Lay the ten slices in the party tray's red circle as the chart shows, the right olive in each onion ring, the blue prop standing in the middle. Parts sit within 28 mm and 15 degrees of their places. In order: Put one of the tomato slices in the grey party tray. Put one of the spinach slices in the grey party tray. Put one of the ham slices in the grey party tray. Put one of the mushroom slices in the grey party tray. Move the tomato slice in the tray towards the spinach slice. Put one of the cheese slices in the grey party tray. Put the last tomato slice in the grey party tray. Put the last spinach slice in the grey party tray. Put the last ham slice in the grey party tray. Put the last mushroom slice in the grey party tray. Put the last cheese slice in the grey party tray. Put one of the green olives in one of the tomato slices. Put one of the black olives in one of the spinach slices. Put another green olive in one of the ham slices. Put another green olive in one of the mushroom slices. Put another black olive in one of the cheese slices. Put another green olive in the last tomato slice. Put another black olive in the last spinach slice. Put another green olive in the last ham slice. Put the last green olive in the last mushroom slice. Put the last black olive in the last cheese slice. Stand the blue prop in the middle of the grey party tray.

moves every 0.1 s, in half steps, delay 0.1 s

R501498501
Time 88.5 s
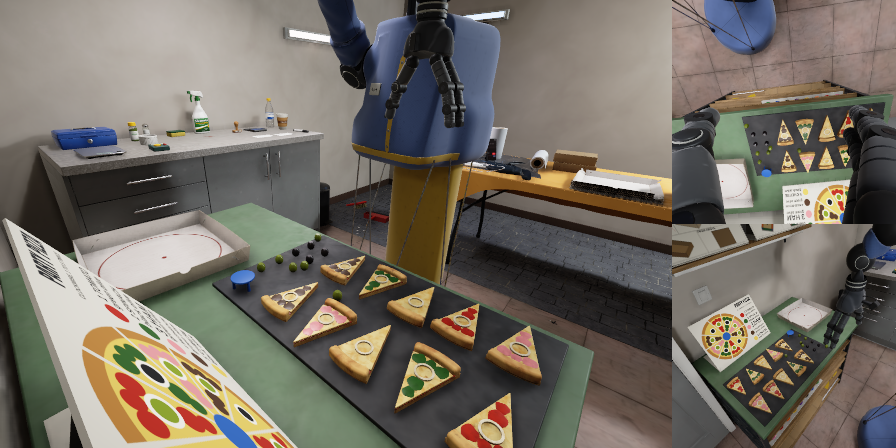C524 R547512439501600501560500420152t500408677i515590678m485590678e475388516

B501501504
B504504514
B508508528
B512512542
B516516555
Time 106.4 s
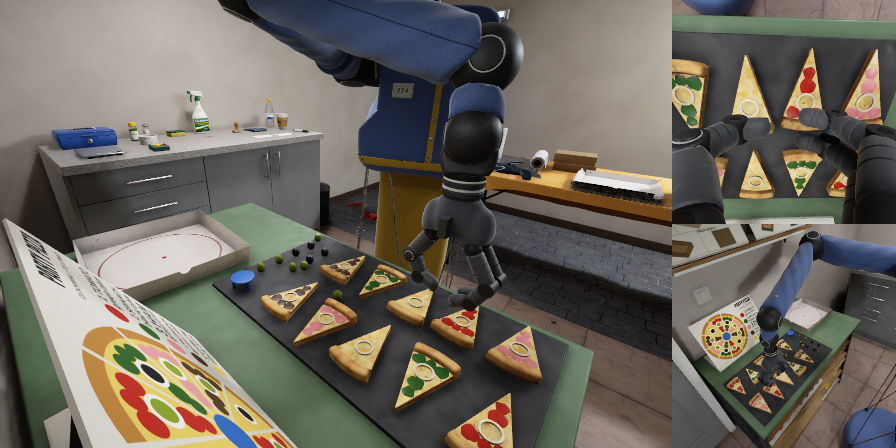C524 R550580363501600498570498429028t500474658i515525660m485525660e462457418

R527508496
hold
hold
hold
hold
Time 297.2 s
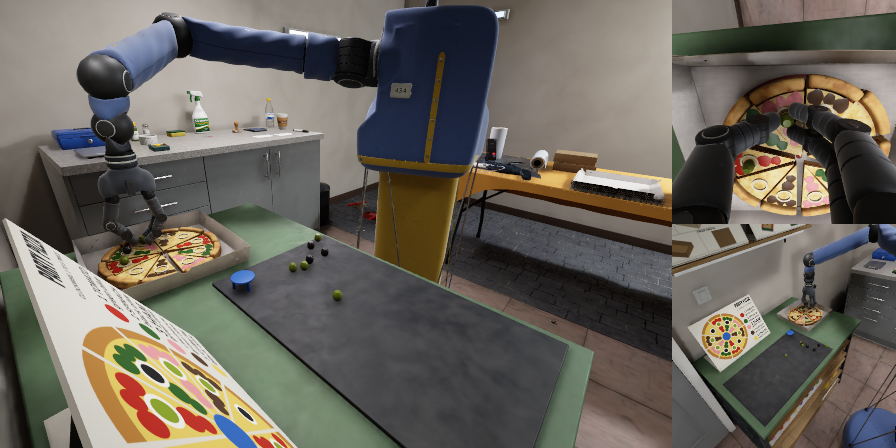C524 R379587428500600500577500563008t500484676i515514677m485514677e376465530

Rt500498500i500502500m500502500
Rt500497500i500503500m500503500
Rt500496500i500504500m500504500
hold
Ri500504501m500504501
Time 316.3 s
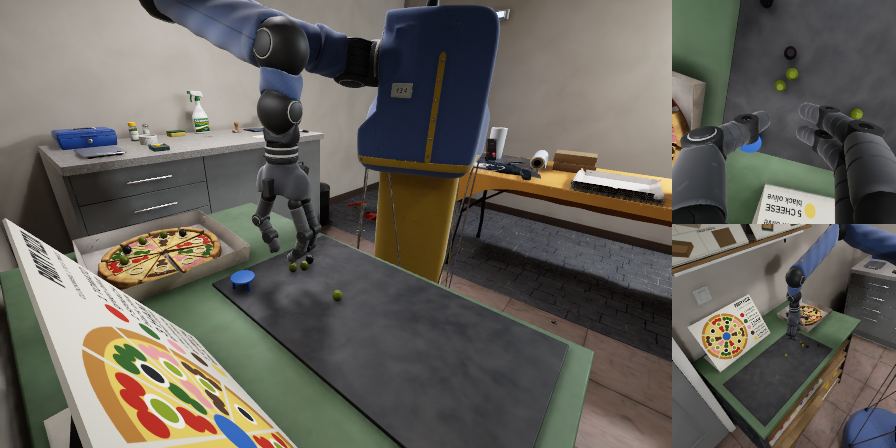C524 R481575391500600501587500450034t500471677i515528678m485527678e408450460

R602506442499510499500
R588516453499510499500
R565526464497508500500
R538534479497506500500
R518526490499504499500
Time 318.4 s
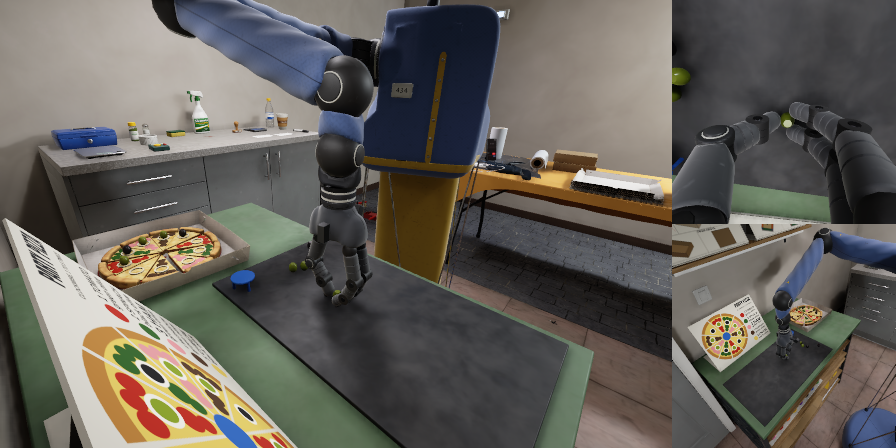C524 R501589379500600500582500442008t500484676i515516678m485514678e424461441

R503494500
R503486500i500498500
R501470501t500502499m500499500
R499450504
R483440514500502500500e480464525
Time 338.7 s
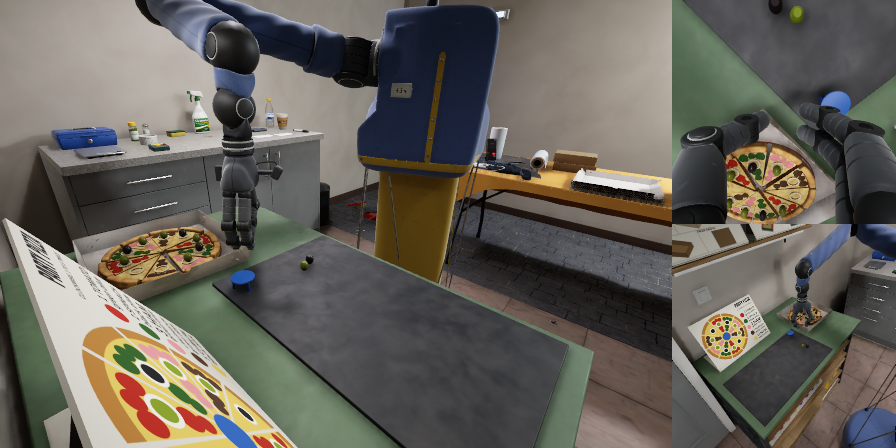C524 R455575408500600500505500400034t500471676i515527678m485528678e392449485

R610512496501436499500e546496427
R593520495501436499500e543502435
R559530498500448500500
R533532499499462499500
R513520502500480497500
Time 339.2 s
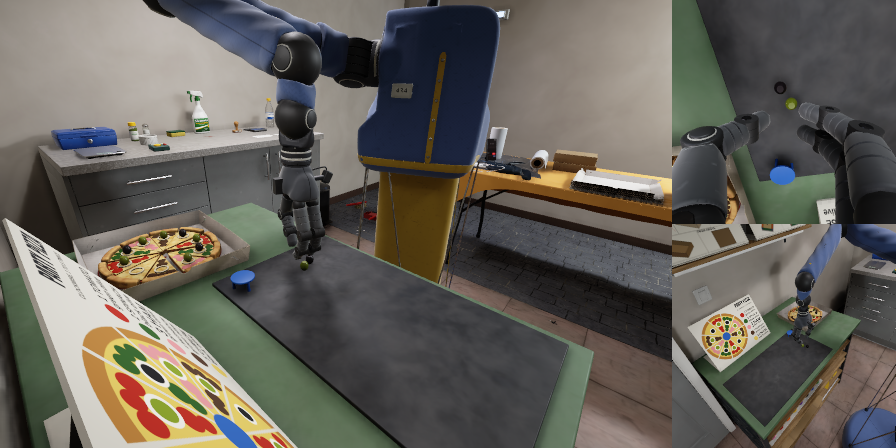C524 R481579406499600500558501419034t500471676i515527678m485528678e404448466

hold
hold
hold
R503516500t500508500i500492500m500492500
R504532499t500512500i500488500m500489500
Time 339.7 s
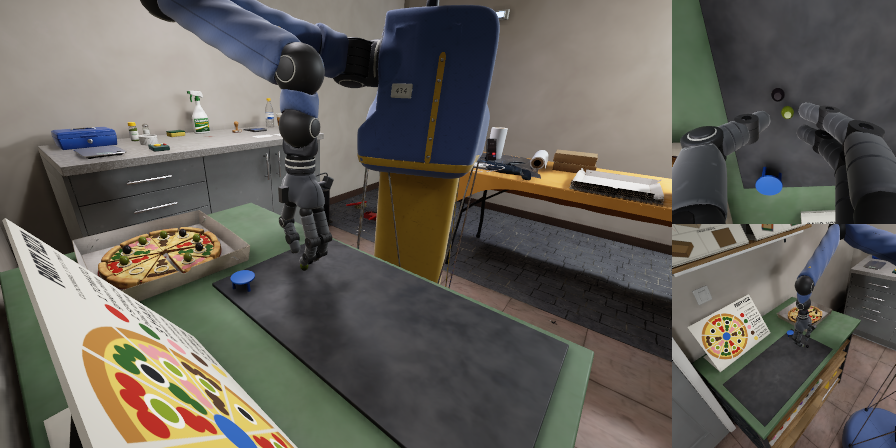C524 R482582406500600500565500424034t500471676i515527678m485528678e405450465

R503534500t500512500i500488500m500488500
R501522501t500502500i500498500m500498500
R501508501t500503499i500498499m500497499
Rt500501500i500499500m500499500
Rt500503499i500497499m500497499
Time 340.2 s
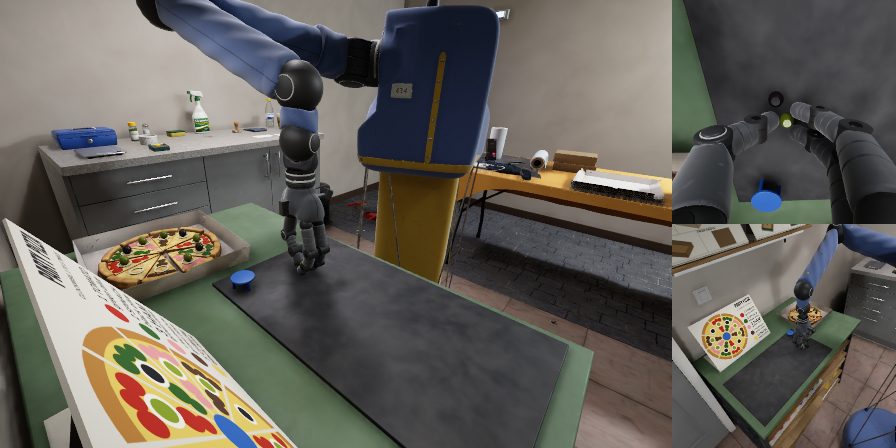C524 R482589406500600500565500424013t500482676i515517678m485518678e405455463

Rm500498500
hold
hold
hold
R504490501
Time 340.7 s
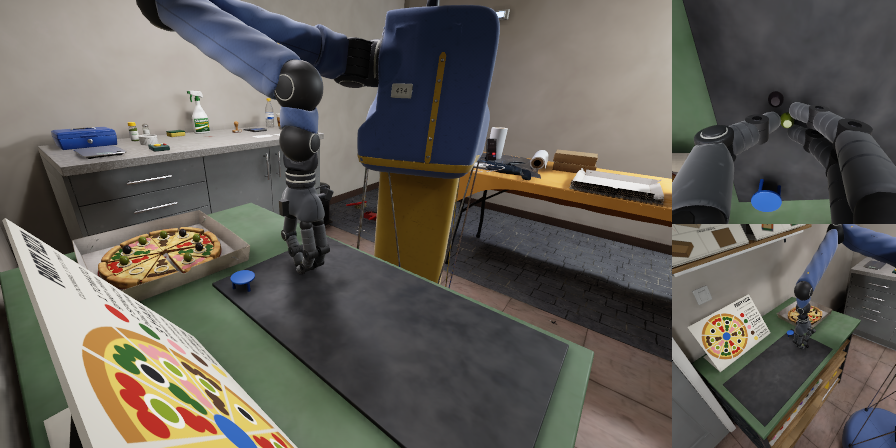C524 R482589406500600500565500424009t500484676i515515677m485516678e405455463

R501478501e501484504
R500458500
R492442500499498501500
R465440498500490500500
R431444495500480500500
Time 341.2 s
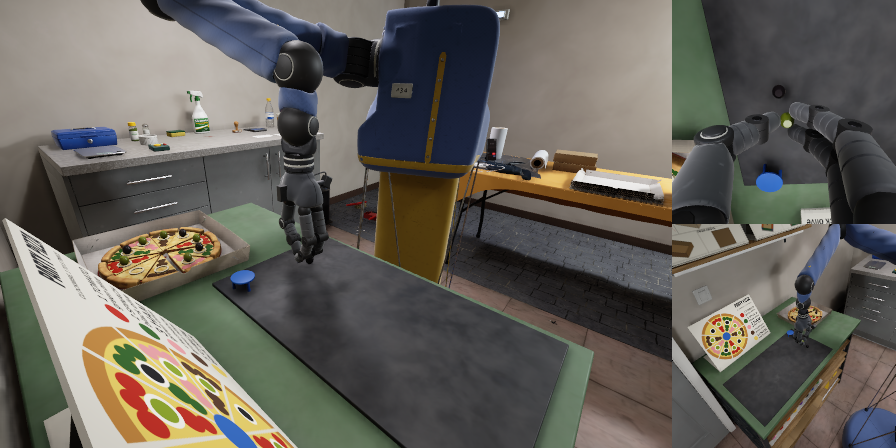C524 R479578405500600500567500426009t500484676i515515677m485515678e403448468

R407462493501468501500e464478563
R400482492501458501500e467486558
R398492490501454501500e468492556
R398496490500454503500e471498551
R397496492500454503500e475502546
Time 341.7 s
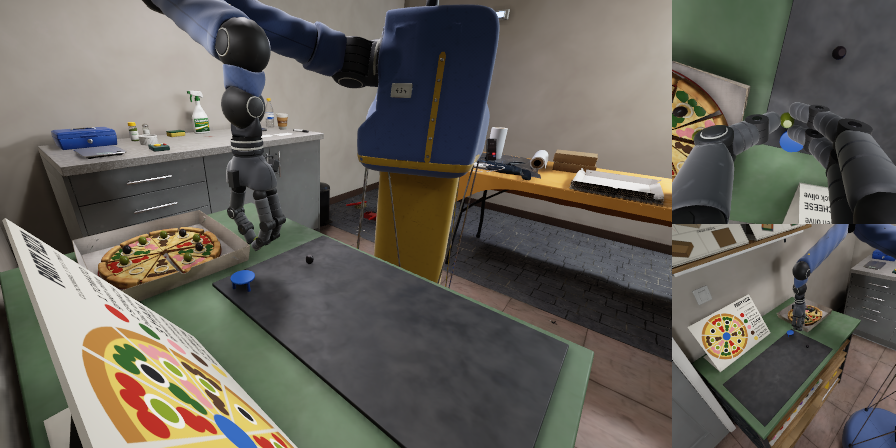C524 R455574403501600500587499452009t500484676i515515677m485515678e396444481

R397496492500454503500t500501500e477498545
R397496492500452503500e481500538
R398496490500452503500e484502532
R397498492500452503500e480520534
R398500490499454501500e477532534
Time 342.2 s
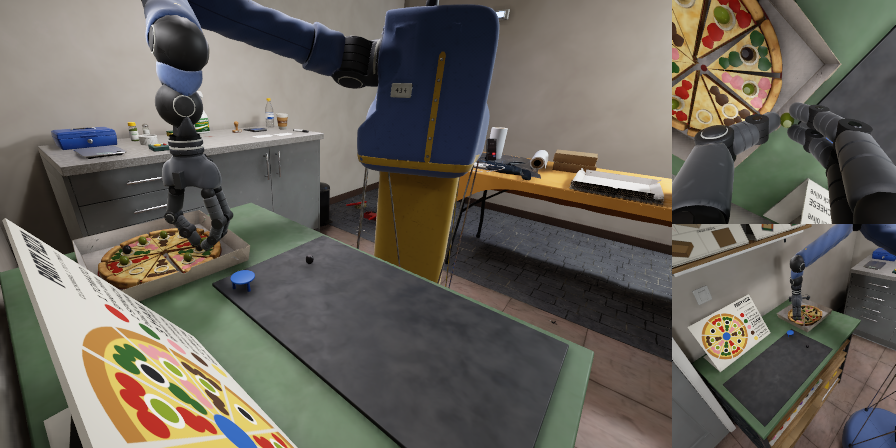C524 R427574401500600500600500493009t500484676i515515677m485515678e390443493

R404508493500454503500
R418516493500454503500
R445524495500462503500i500499500
R467528498500472503500e493530499
R487518498499486501500
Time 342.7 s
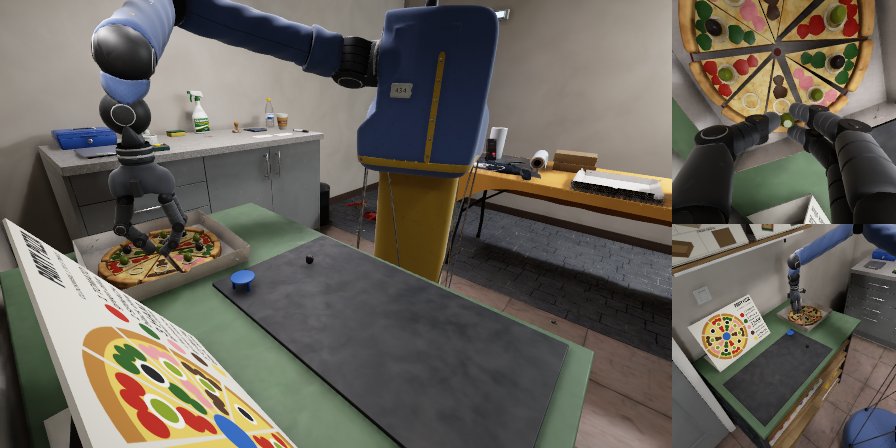C524 R406578400501600501595499531009t500484676i515515677m485515678e387448498

R499506501499496501500
hold
hold
hold
hold
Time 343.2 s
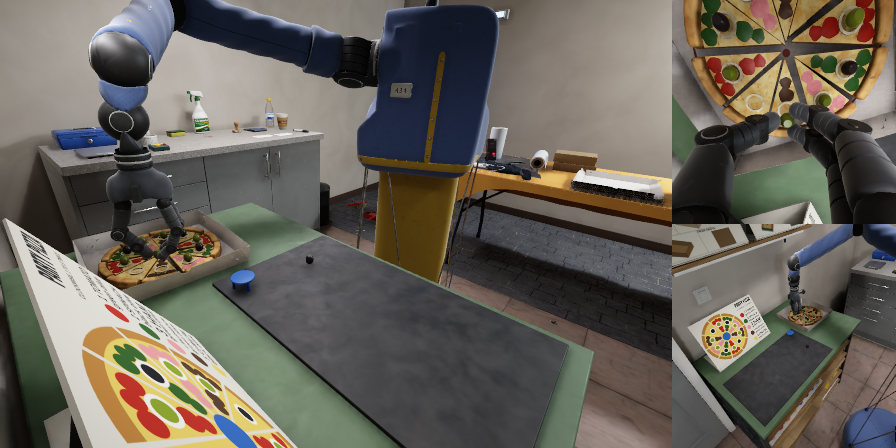C524 R405580400500600500594500535009t500484676i515515677m485515678e386451498

R504516501
R504534501
R504534501
R503522500e496528496
Re497520497
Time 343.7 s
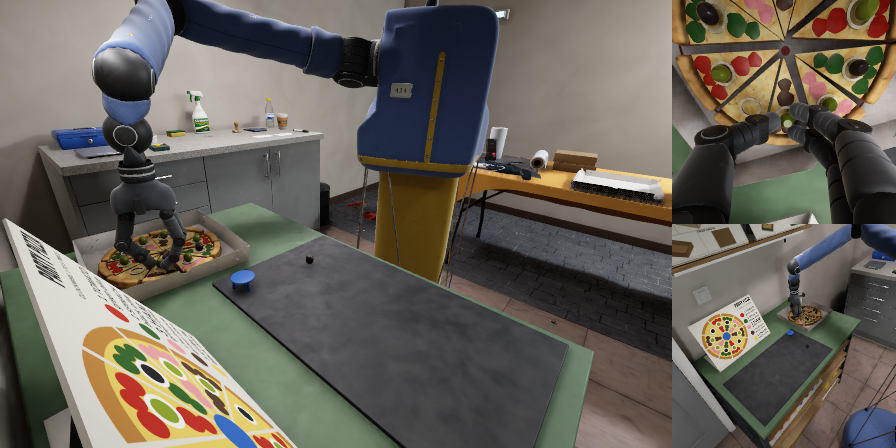C524 R405587399500600500594500535009t500484676i515515677m485515678e386454497

R503500503
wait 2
R503498500
hold
Rt500499500i500501500m500501500
Rt500497500i500502500m500502500
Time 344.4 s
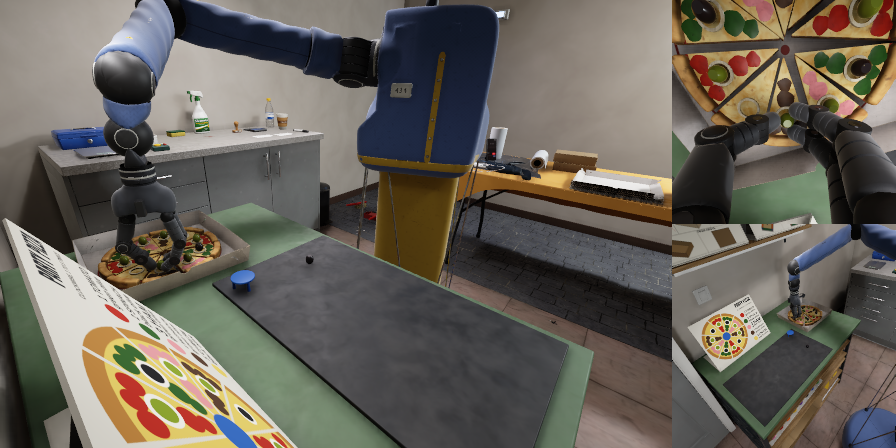C524 R405587399500600500594500535009t500484676i515515677m485515677e385456497

Rt500496500i500504500m500504500
hold
Rt500499500
R501494501t500496500i500505500m500505500
R501484501t500491500i500508500m500508500
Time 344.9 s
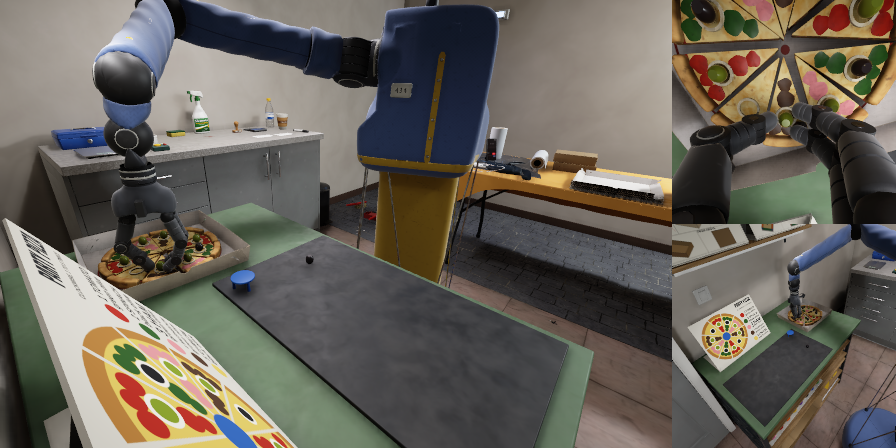C524 R405587399500600500594500535017t500480676i515519677m485520677e385456497

R504472501i500508501
R513454502m500505501
R527442505t500498501
R558448511i500501500
R586466517500504500500m500501500
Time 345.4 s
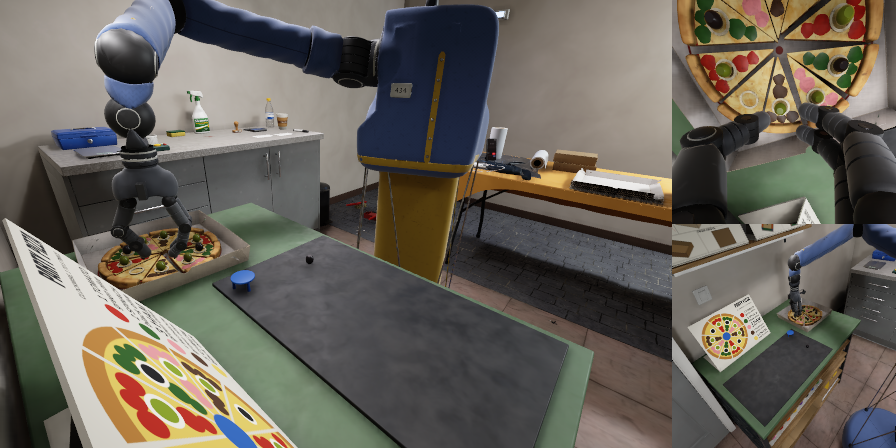C524 R409578400500600499594500535033t500471676i515527678m485527678e385453499

R603480517500506500500e510490482
R607490515501508499500e512492475
R607496518501510499500e515500466
R607498521501512499500e513502468
R606498520501510499500e515500466
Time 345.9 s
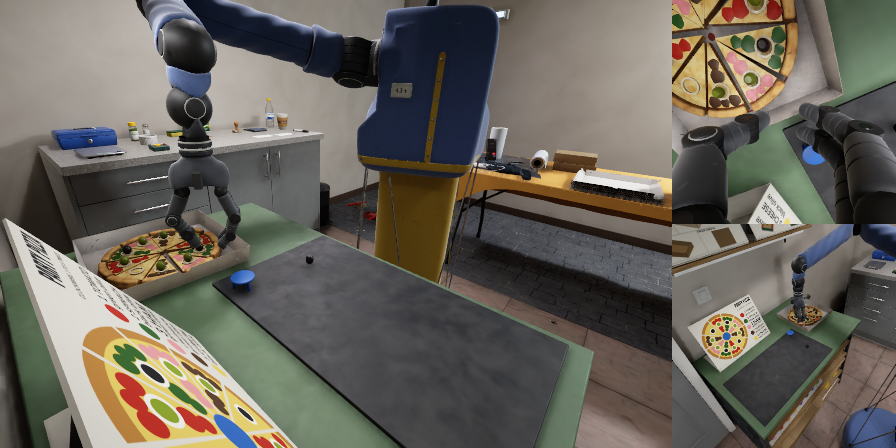C524 R435575404499600500596501528034t500471677i515527678m485528678e388450494

R604496518501510499500e517502461
R607498518501510499500e519504456
R609498520500510497500e525502454
R607500518500510497500e527502451
R603502517500510500500e529506447
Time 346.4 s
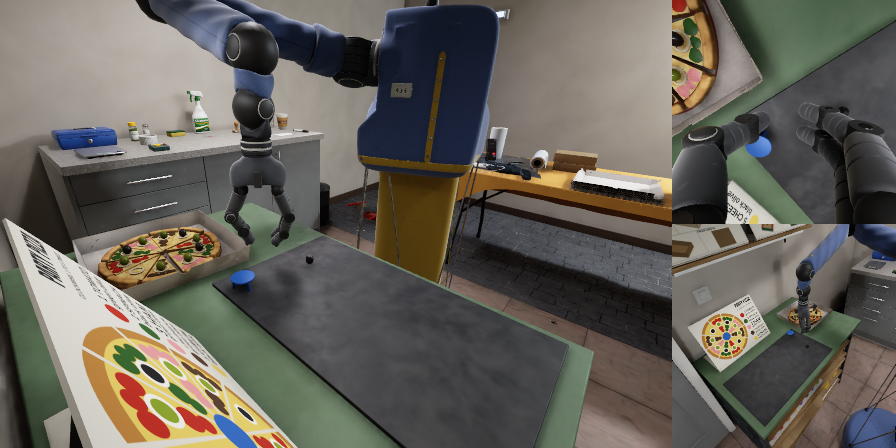C524 R463575409500600500598500519034t500471677i515527678m485528678e394449482

R597512517500510500500e532510444
R585522515501508499500
R559530512500506497500
R534532509500506497500
R514522506
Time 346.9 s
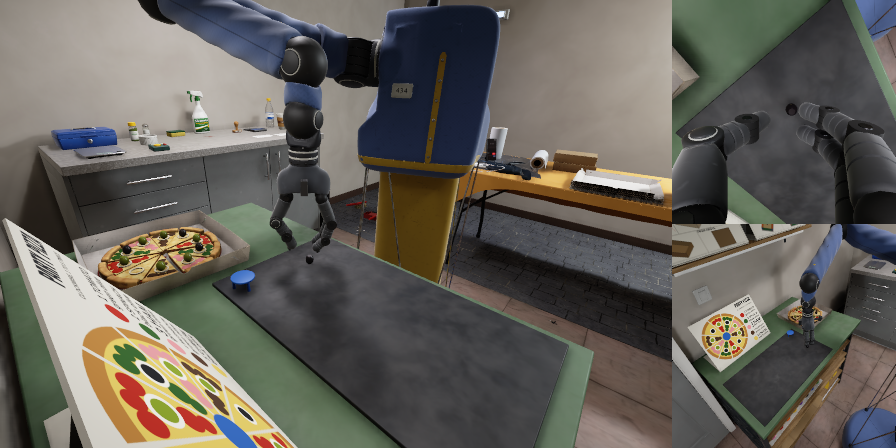C524 R484580412499600500599501511034t500471677i515527678m485528678e402451468

hold
hold
hold
hold
R504506499t500505500i500496500m500495500
R506514497t500513500i500488500m500488500
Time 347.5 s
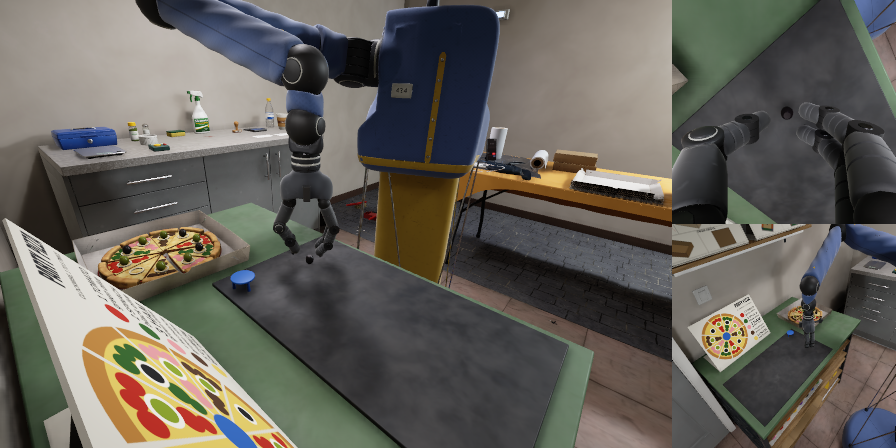C524 R485582412500600500600500510034t500471677i515527678m485528678e402454466

R504518499i500488500m500488500
R504520501t500503499i500498499m500498499
R503520503t500504498i500497499m500496499
R503518503t500502500i500499500m500499500e501510496
R501508501t500505500i500496500m500496500e503504497
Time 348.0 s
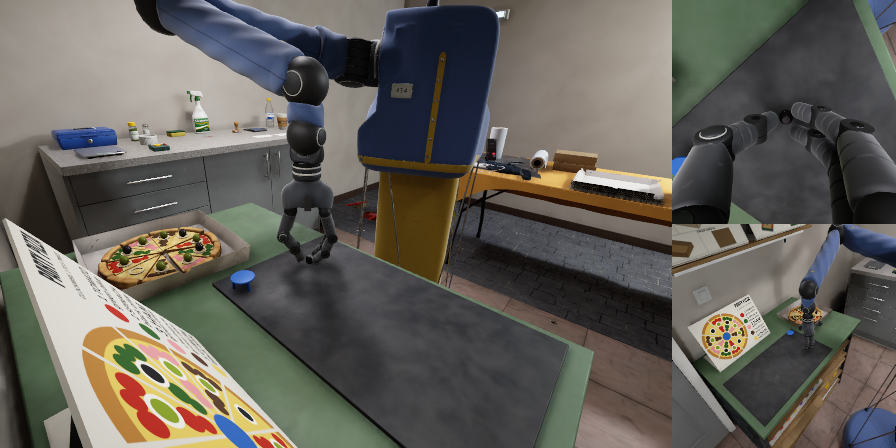C524 R485588412500600500599500510014t500482676i515518678m485518678e403457465

Rt500503500
hold
Rt500502499i500497499m500498499
hold
R503490500t500502499
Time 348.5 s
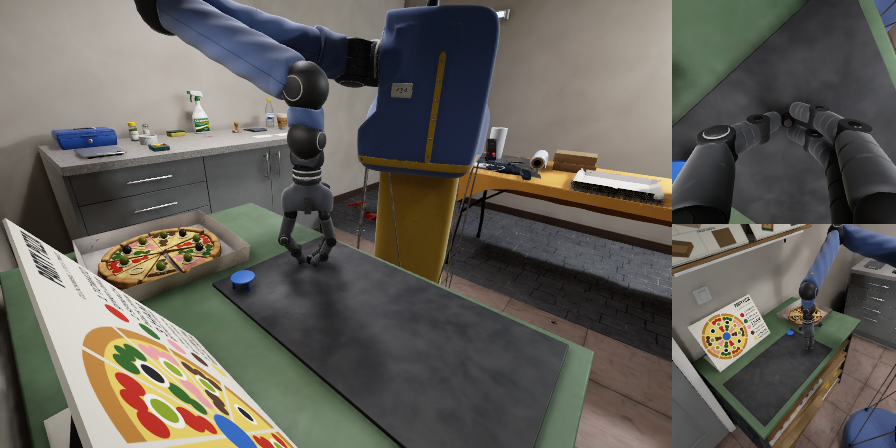C524 R485589412500600500600500510008t500485676i515516678m485515678e403457464

R503478500m500499500
R500458500
R492444500
R463440497
R434446489e471468556
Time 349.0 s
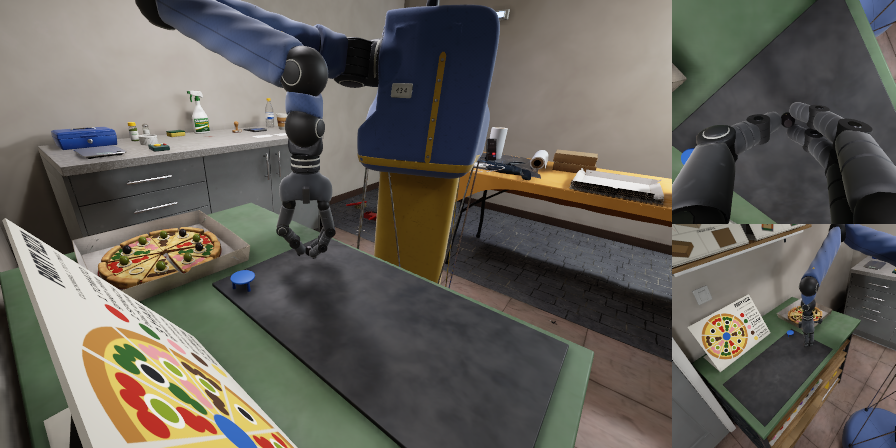C524 R484581412500600500600500510007t500485676i515516678m485515678e402453467

R408464486
R397480483
R390492482
R393496482500500503500e471506551
R393496482e475502546
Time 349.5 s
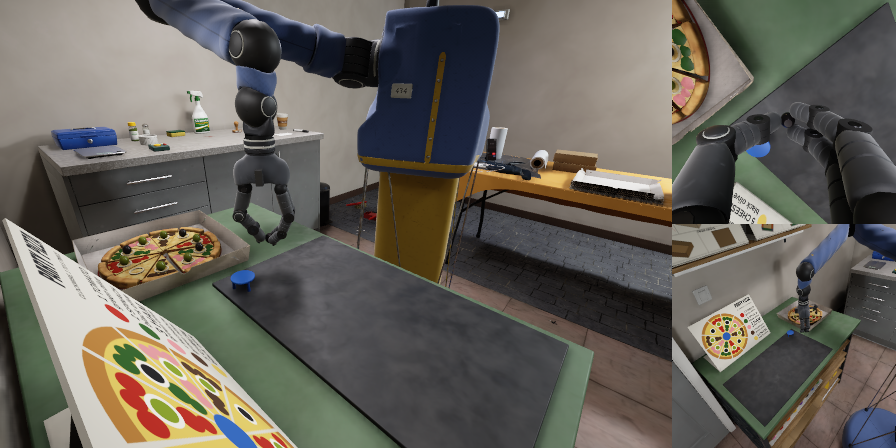C524 R460574408501600500599499510007t500485676i515516678m485515678e393449484

R393496482e477504545
R391496483e480510539
R391496483e484510532
R391496483e486506531
R393498482e490508521
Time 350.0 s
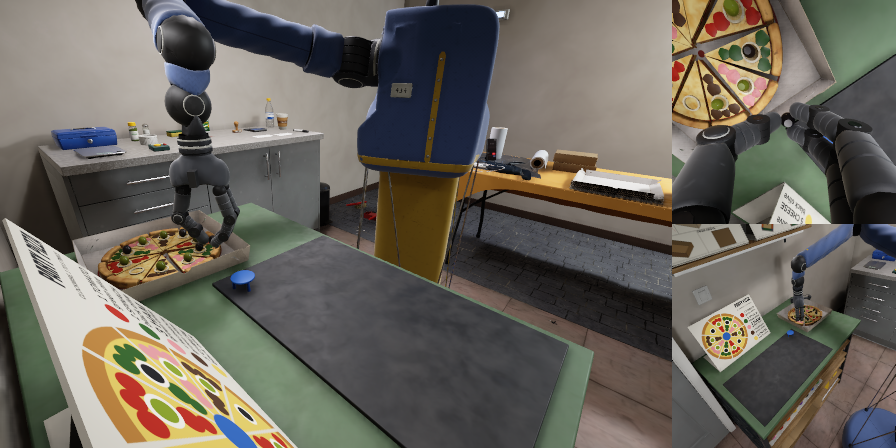C524 R427574403501600501599499510007t500485676i515516678m485515678e387450497

R393496482e491508517
R394500483e493510513
R404508485e496512504
R418516488
R444524491
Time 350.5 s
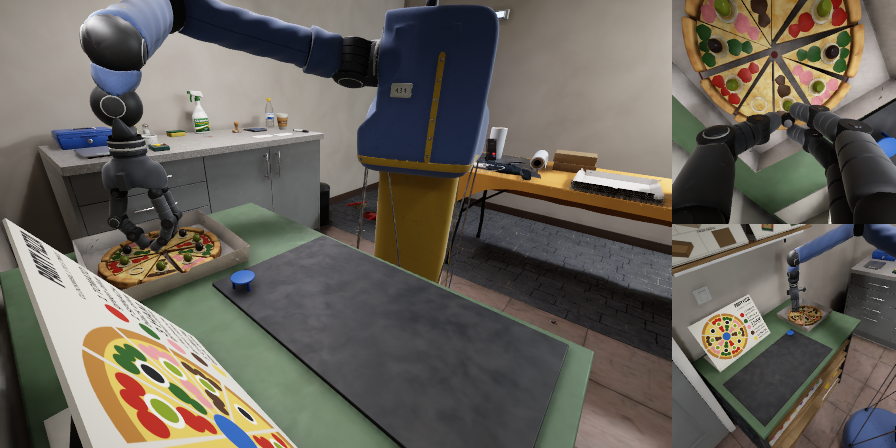C524 R402575399501600500599499510007t500485676i515516678m485515678e385452500

R469528494
R487518498
hold
R504496501
hold
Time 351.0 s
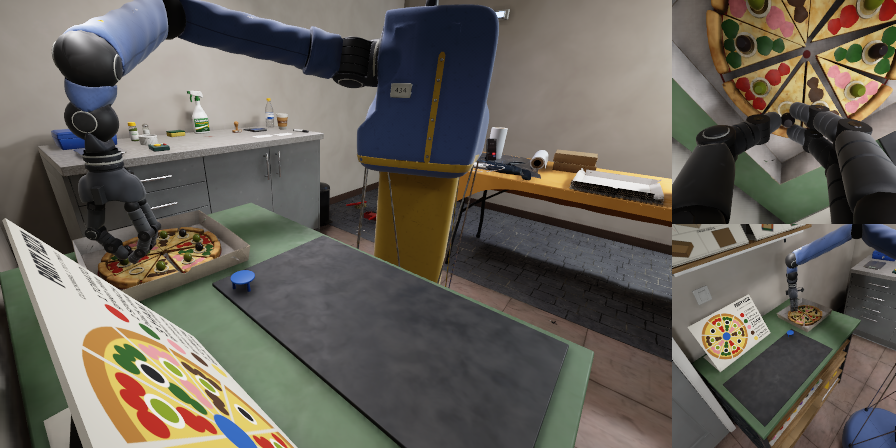C524 R392580397500600500600500510007t500485676i515516678m485515678e385455499

hold
hold
R503514500
R501532499
R501534501
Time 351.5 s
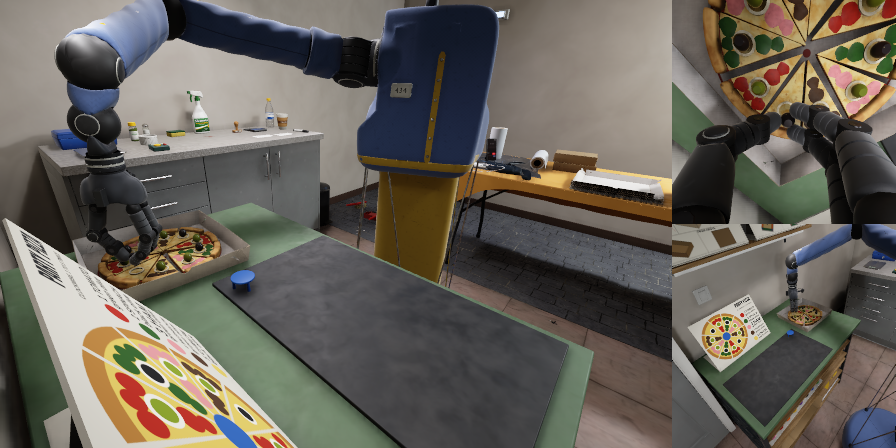C524 R393583397500600500600500510007t500485676i515516678m485515678e385456499

R501522501
R503508500
hold
hold
hold
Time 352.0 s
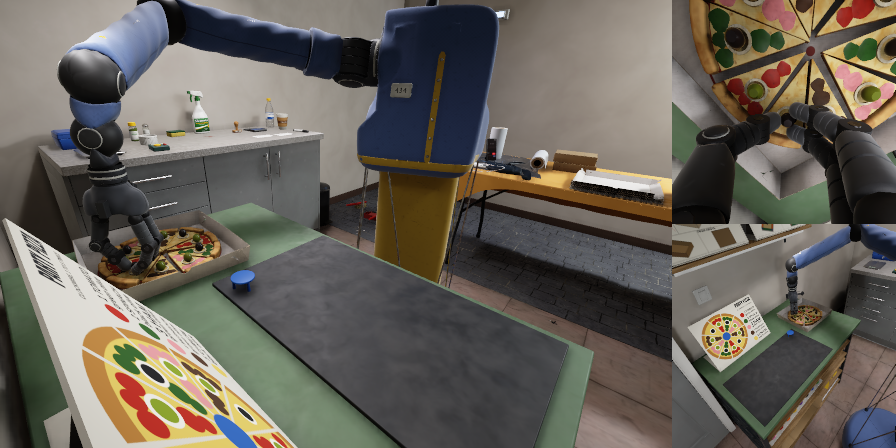C524 R392587397500600500600500510007t500485676i515515677m485514677e385459497

Rt500501500i500499500
R503498503t500501500i500500501
Rt500498500i500502500m500502500
Rt500497500i500503500m500503500
Rt500496500i500505500m500504500
Rm500504500
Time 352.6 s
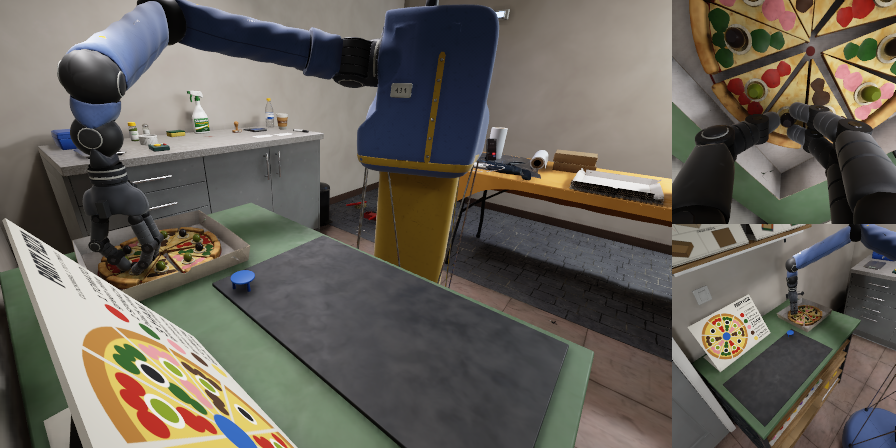C524 R392587397500600500600500510010t500483676i515516677m485515677e385459498

Rm500504501
R503496500t500496500i500505501m500505501
R503484500t500488500i500513501m500512501
R504470501t500480500i500520500m500520500e503484500
R510452502t500478500i500522500m500522500
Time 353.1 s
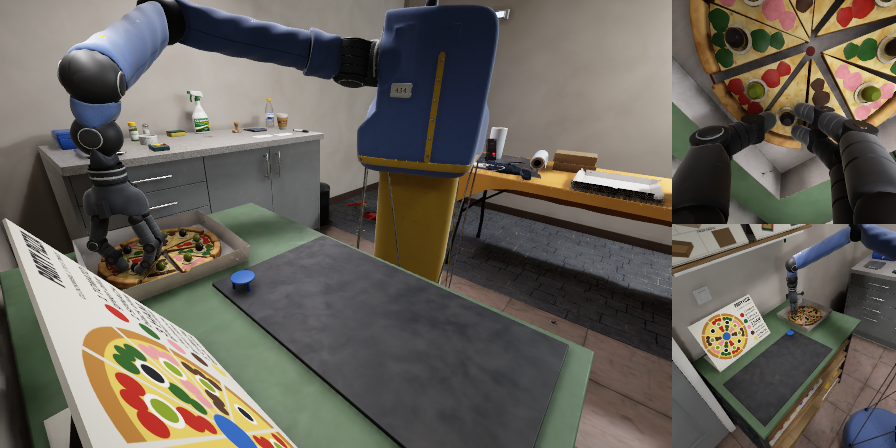C524 R393587397500600500600500510024t500477677i515523678m485522678e385458498

R521438499t500484500i500514500
R554442492
R588454487
R610474484i500501500e520488458
R618488483i500501500e523490452
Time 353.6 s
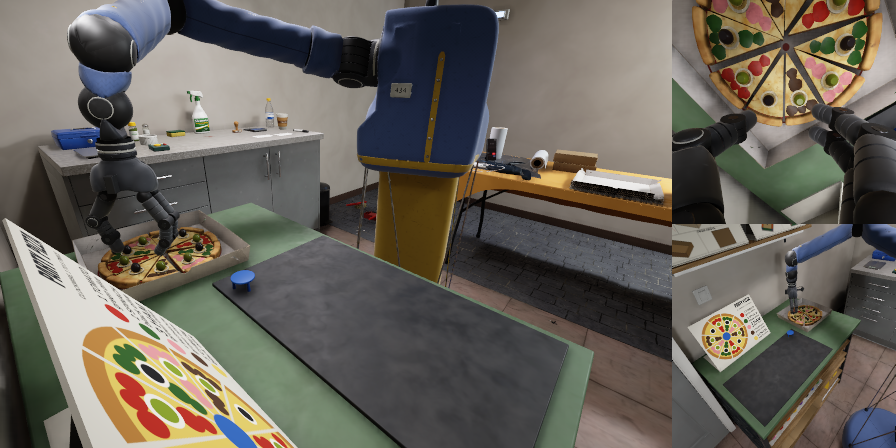C524 R403574395500600499600500510067t500455677i515543678m485544678e386452497

R619496484e525496448
R619498484e525500448
R622498484e529504441
R616502484e529504444
R606512486e529510444
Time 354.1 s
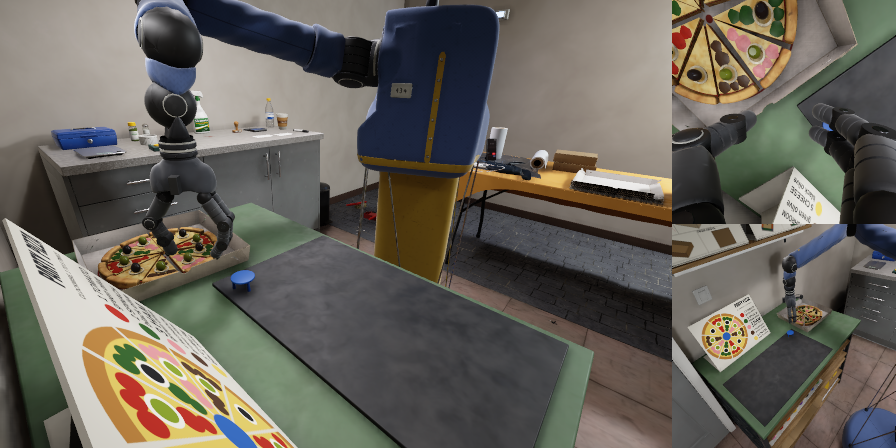C524 R434573391499600500600501510067t500454677i515544678m485544678e393449484

R589522488e526516449
R561530494
R535534496
R514520500
hold
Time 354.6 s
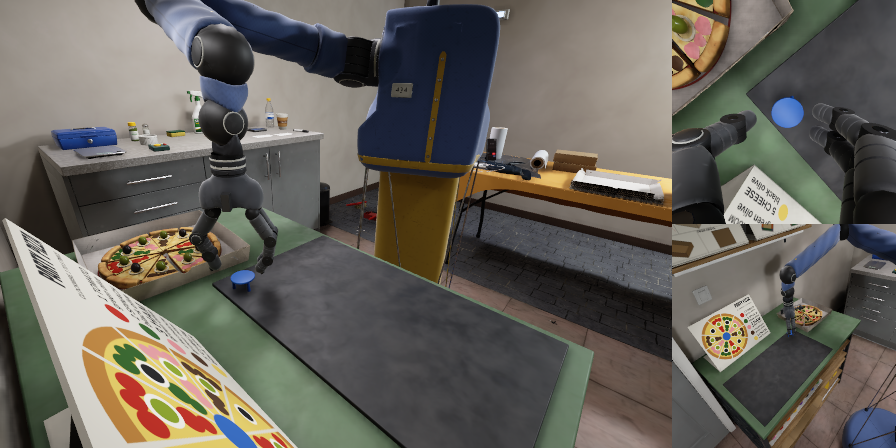C524 R453580387499600500600501510067t500454677i515544678m485544678e399452471

hold
R503496500
hold
hold
R503512500t500509500i500492500m500492500
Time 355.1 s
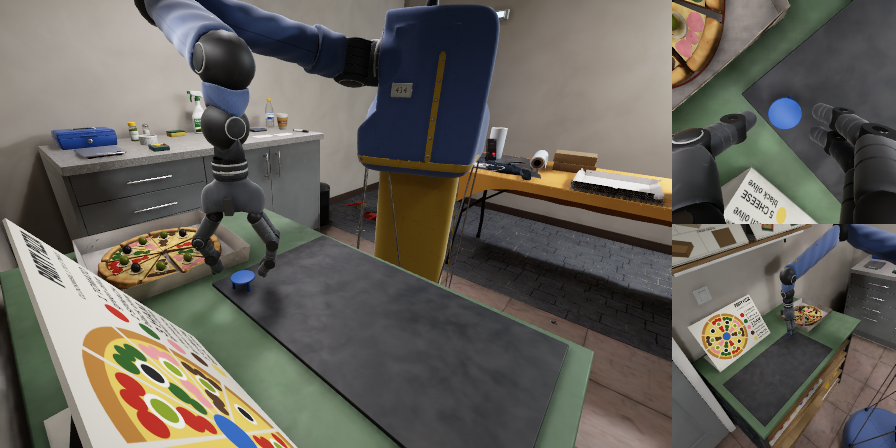C524 R454581387500600500600500510067t500454677i515544678m485544678e399453471

R503526500t500512500i500488500m500488500
R503528500t500512500i500488500m500488500
R503520500t500502500i500499500m500499500
R504510501t500505499i500496499m500496499
Rt500501500i500499500m500499500
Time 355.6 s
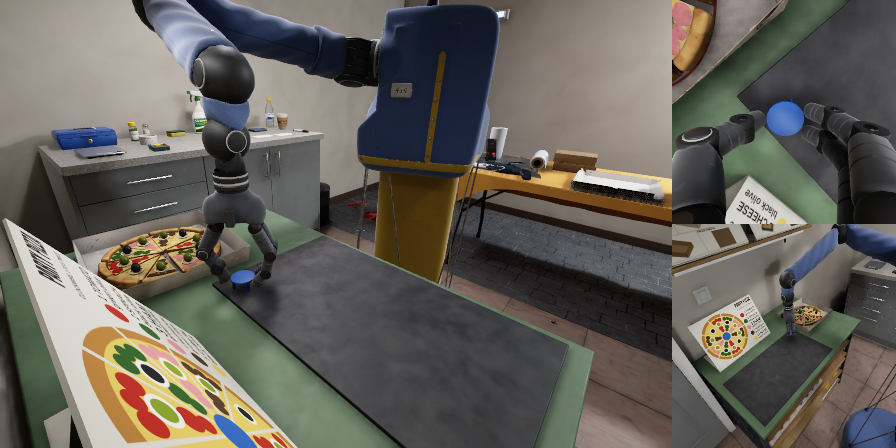C524 R454586387500600500599500510045t500466677i515533678m485533678e399457470

Rt500505499i500496499m500496499
Rt500505499i500496499m500496499
hold
Ri500496500
R501496501m500497500
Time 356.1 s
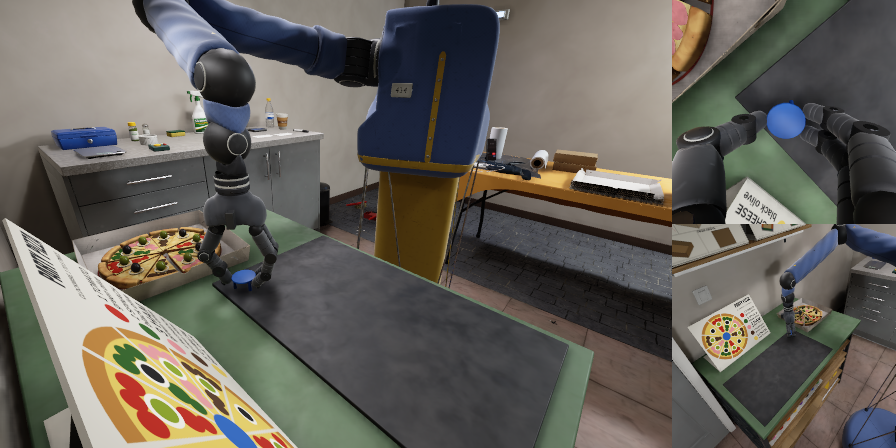C524 R454587387500600500600500510041t500468676i515532677m485531677e399457470

R501488501
R501478501t500504499
R501458501i500496499e498476510
R496444504500498500500
R476438515500490500500
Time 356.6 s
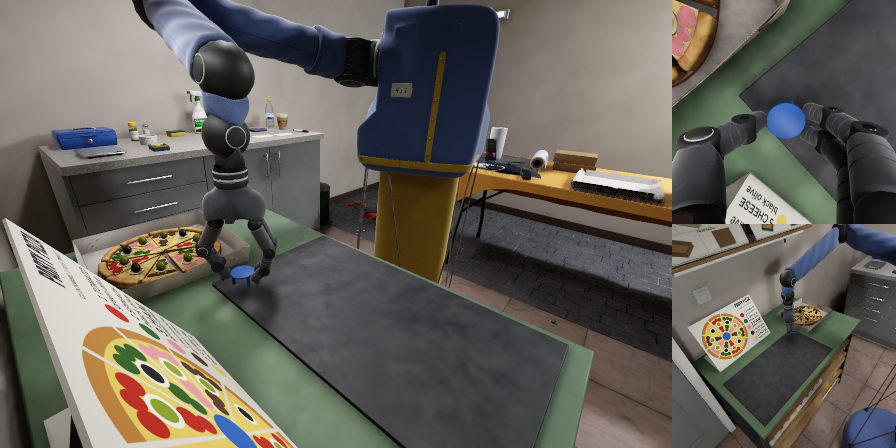C524 R454583387500600500600500510041t500468676i515531678m485531678e399454471

R454448528500484500500
R436464535500474500500
R429478539501466501500e471490556
R429490539501462501500e472490558
R429494539501460501500e474494556
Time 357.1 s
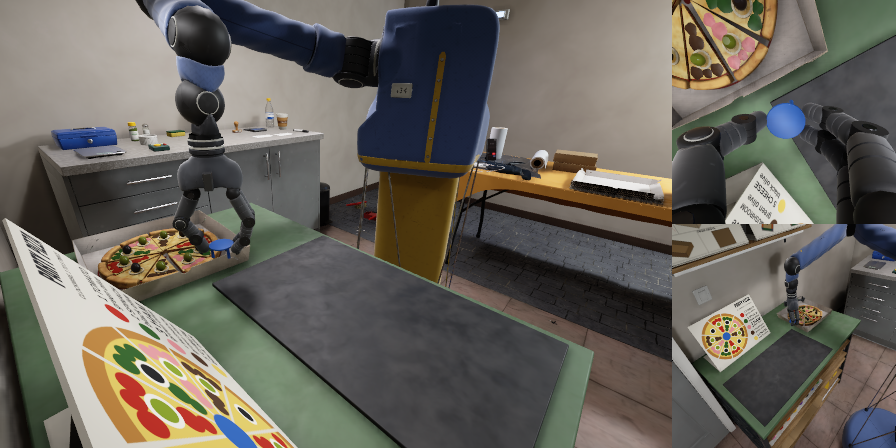C524 R441572394500600500596500528040t500468676i515531678m485531678e393448484

R427496540501460501500e474500556
R427496540501462501500e474500559
R426498542501462501500
R427496540501460501500
R426498542500460503500
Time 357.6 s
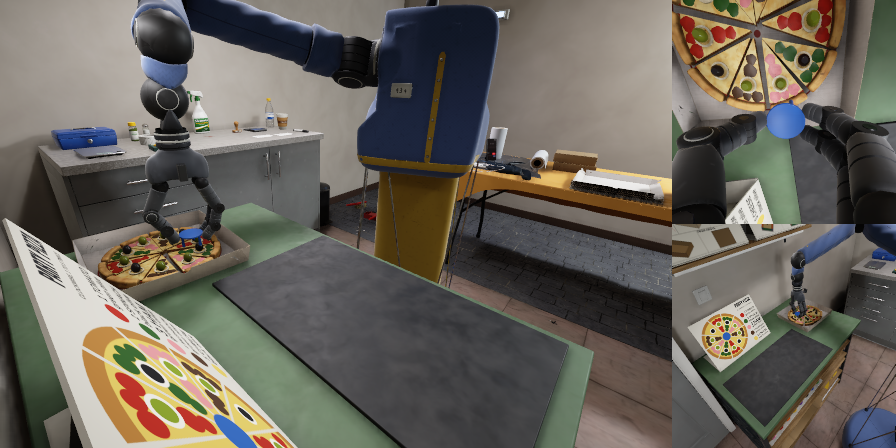C524 R421571405500600500580500561040t500468676i515531678m485531678e386447500

R426500539499462501500e481506555
R429510539501462501500e482508551
R435518536501462501500e487512538
R452526528501470501500e487522530
R473528515500478503500e488530517
